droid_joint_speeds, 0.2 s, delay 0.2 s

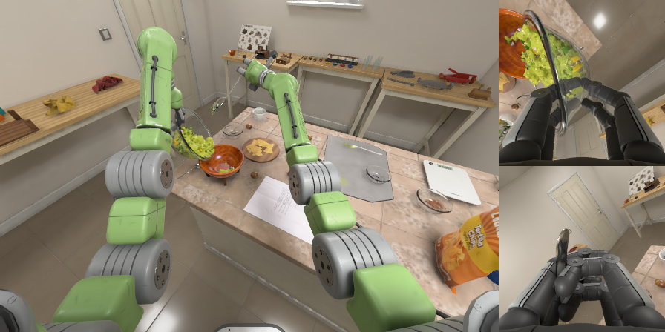R joints -9 62 19 36 52 -41 104, 903 28 407, 85 52 -3, 39 -67 -63, 0, tips 20 26 116, 18 -12 78, -18 -15 81, -18 19 115. L joints 2 54 55 19 51 -152 -24, 686 275 290, 20 21 -96, -22 96 17, 0, tips 19 4 145, 18 -10 147, -18 -11 147, -18 7 146. Torso joints 709. Base. Head 0 45. Camera 121 2 648, 71 0 -71, 0 -100 0

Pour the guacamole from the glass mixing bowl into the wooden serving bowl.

[0.00, 0.00, 0.00, 0.00, 0.00, 0.00, 0.00, 1.00, 0.000, 0.000, 0.000, 0.000, 0.000, 0.000, 0.000, 0.000, 0.000, 0.000, 0.000, 0.000, 0.00, 0.00, 0.00, 0.00, 0.00, 0.00, 0.00, 1.00, 0.000, 0.000, 0.000, 0.000, 0.000, 0.000, 0.000, 0.000, 0.000, 0.000, 0.000, 0.000, 0.000, 0.000, 0.000, 0.00, 0.00, 0.00]
